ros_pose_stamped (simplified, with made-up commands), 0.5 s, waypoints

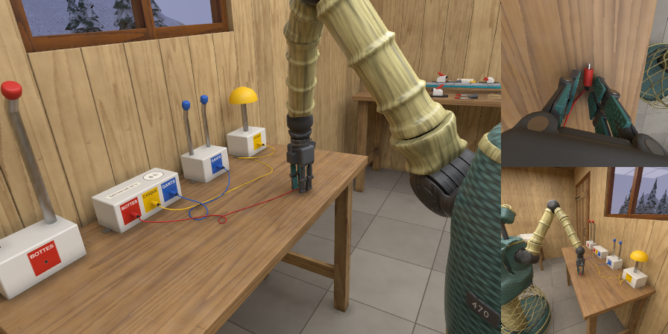R 226 -670 25, -1 -1 -100, -28 96 -1, 26. Base. Camera 662 320 548, -23 -89 -38, -95 28 -8
pose: {position: {x: 0.2263, y: -0.6698, z: 0.0246}, orientation: {x: 0.141, y: -0.990, z: 0.004, w: 0.004}}
gripper: {position: 0.0262}
base: {forward: 0.0000, left: 0.0000, turn_left: 0.000}

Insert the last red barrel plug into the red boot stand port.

pose: {position: {x: 0.2258, y: -0.6704, z: 0.0180}, orientation: {x: 0.141, y: -0.990, z: 0.005, w: 0.004}}
